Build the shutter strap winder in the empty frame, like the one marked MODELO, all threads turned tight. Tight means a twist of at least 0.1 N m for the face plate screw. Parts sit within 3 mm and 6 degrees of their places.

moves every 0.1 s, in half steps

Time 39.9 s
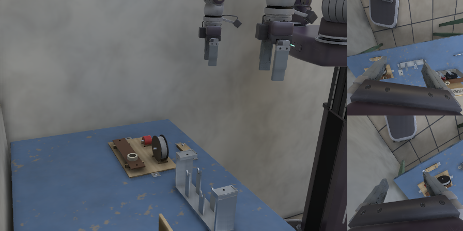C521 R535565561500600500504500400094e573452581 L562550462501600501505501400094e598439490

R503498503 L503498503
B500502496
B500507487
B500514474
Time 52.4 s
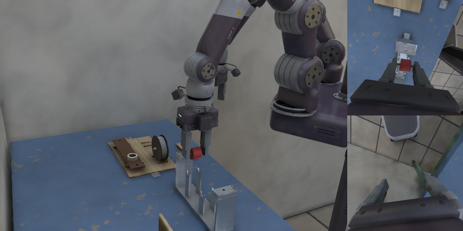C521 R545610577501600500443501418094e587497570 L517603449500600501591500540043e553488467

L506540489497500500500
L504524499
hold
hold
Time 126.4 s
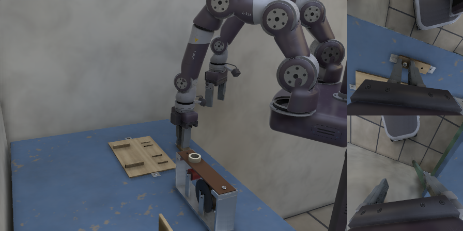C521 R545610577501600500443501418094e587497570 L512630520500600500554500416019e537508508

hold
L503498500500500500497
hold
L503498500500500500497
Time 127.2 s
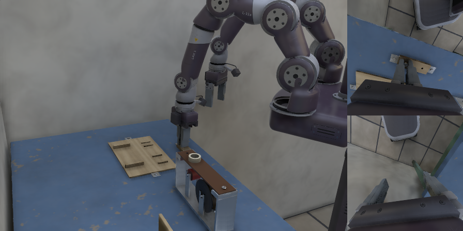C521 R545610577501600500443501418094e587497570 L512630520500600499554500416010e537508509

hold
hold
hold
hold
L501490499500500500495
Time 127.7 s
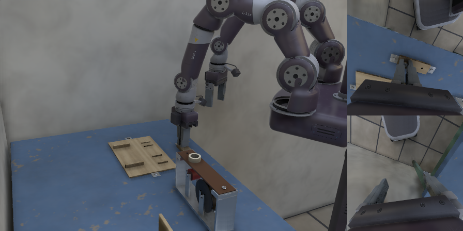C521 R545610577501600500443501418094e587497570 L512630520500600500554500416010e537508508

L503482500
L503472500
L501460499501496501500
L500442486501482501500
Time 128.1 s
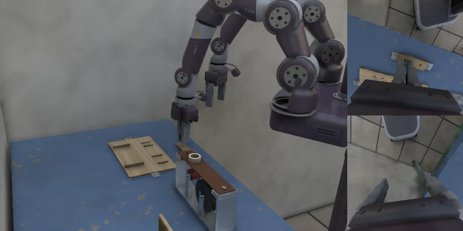C521 R545610577501600500443501418094e587497570 L512625520499600500555500416010e540504507

L502430470500466500500
L502438452499444499500
L502452438499426499500
L502462432500420500500
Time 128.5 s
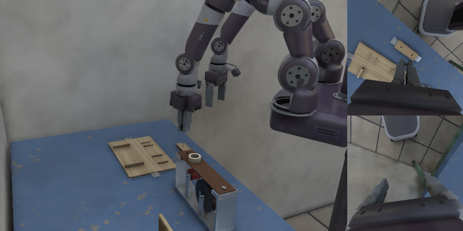C521 R545610577501600500443500418094e587497570 L512612511500600500582500443010e547495499

L501466431500418500500
L501468431500418500500
L502468432499418499500
L502466432499416499500
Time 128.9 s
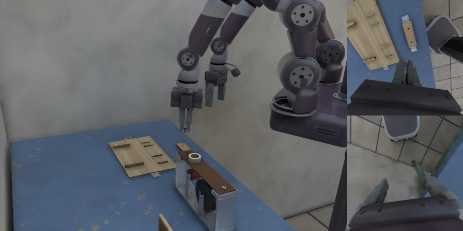C521 R545610577501600500443500418094e587497570 L512605496500600501600500500010e551490490

L501466431500416500500
L501468431499418501500
L502468429497418500500
L504472431499418499500
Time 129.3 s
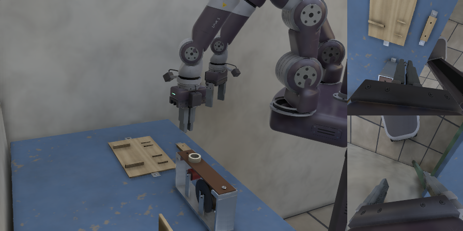C521 R545610577501600500443500418094e587497570 L512599484499600501586500551010e556486483

L502476432500416500500
L501480431500418500500
L501486431499418501500
L502498432497418500500
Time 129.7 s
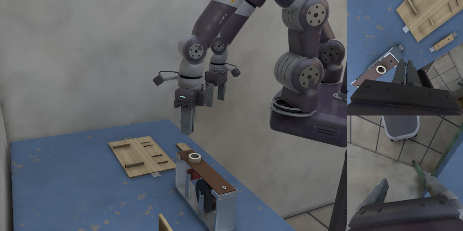C521 R545610577501600500443500418094e587497570 L512594467499600501534499594010e558485477

L502508438499424499500
L502520455500446500500
L502528476499472501500
L502520490499488501500
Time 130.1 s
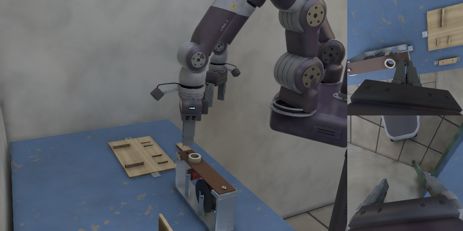C521 R545610577501600500443501418094e587497570 L512598458500600501494499600010e555487472

hold
hold
hold
hold
L503498500
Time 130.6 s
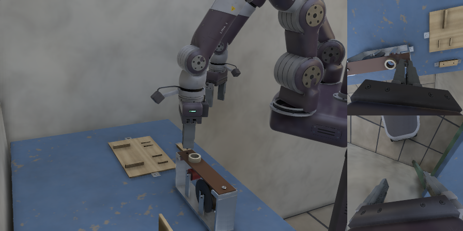C521 R545610577501600500443501418094e587497570 L512599457500600500493500600010e554488472

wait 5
L503500500
L503504500
L504508502
L504508502
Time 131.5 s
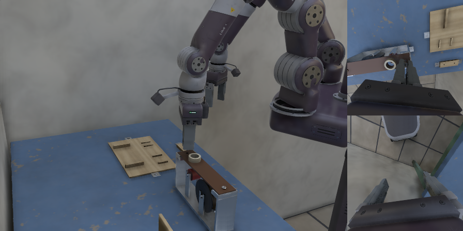C521 R545610577501600500443501418094e587497570 L512601457500600500493500600010e554488472

L503508500
L503508500
L503508500
L503508500
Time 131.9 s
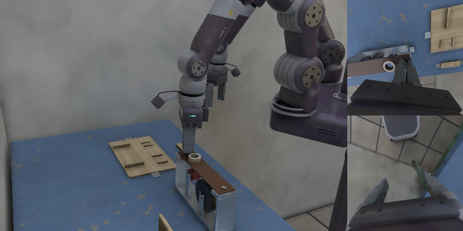C521 R545610577501600500443501418094e587497570 L512603457500600500493500600010e552489471

L503508500
L503508500
L503506500
L503498500
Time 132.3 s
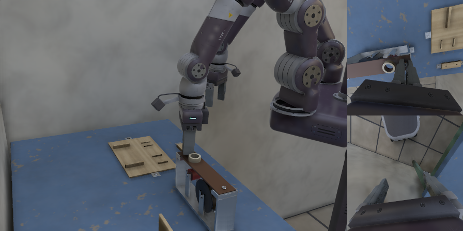C521 R545610577500600500443500418094e587497570 L512604457499600500493500600010e551490471

hold
hold
hold
hold
hold
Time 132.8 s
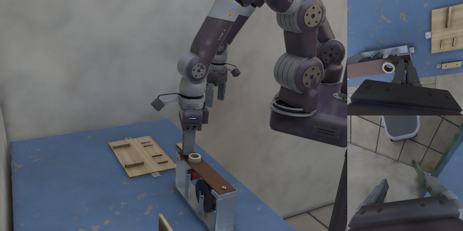C521 R545610577501600500443501418094e587497570 L512604457500600500493500600010e552490471

L503498500499546499500
L503498500497592500500
L503500500497610500500
L503500500500610500500
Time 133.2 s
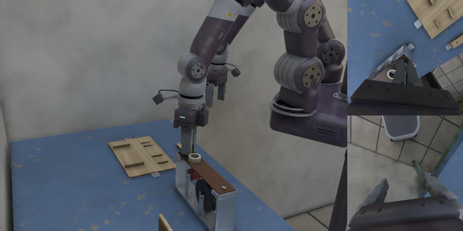C521 R545610577501600500443501418094e587497570 L512604457500600499554501584010e552490471

L504500502499612499500
L504500502499612499500
L504500502499612499500
L506500503500612497500
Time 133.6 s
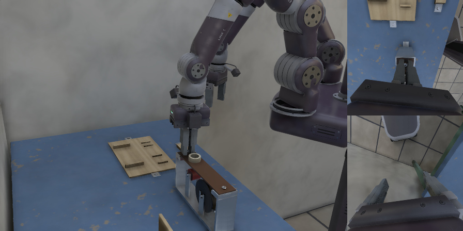C521 R545610577501600500443501418094e587497570 L512604457499600499599501516010e552490471

L506500503500610497500
L506500503500610497500
L507500504499608499500
L508500503499608499500
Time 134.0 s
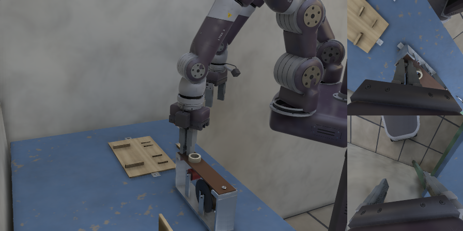C521 R545610577501600500443501418094e587497570 L512604457499600499579501439010e551490471

L508500503500608497500
L508500503499610496500
L510498502497608497500
L510498502500608497500
